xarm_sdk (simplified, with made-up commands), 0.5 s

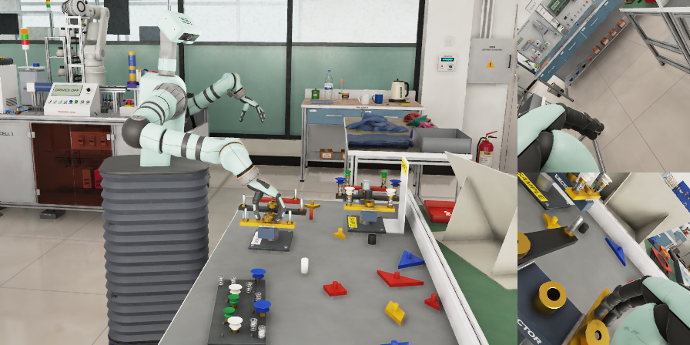R 309 -658 914, -1 0 -100, 96 -27 -1, 38, tips 12 14 104, 20 65 105, 6 65 105. L 400 411 1039, 0 0 -100, -98 17 0, 81, tips 13 10 103, 18 -89 104, 3 -90 105. Base. Camera 79 -2085 1382, 14 96 -23, 99 -14 1
right.set_servo_cartesian([308.9, -658.0, 914.2, -179.7, 0.1, 74.4])
right.set_gripper_position(405)
right.move_thumb(12.1, 13.7, 104.3)
right.move_index(19.9, 64.8, 105.2)
right.move_middle(5.6, 64.5, 105.0)
left.set_servo_cartesian([400.0, 410.8, 1038.7, -180.0, 0.0, -100.0])
left.set_gripper_position(850)
left.move_thumb(12.7, 10.3, 103.3)
left.move_index(17.8, -89.0, 104.3)
left.move_middle(3.4, -89.5, 105.2)
base.move(0.0, 0.0, 0.0)

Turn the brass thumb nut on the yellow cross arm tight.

right.set_servo_cartesian([310.3, -659.1, 914.0, -179.9, 0.0, 114.1])
right.set_gripper_position(403)
right.move_thumb(12.4, 13.8, 103.9)
right.move_index(19.9, 64.6, 105.0)
left.set_servo_cartesian([400.7, 410.0, 1038.8, -180.0, 0.0, -100.0])
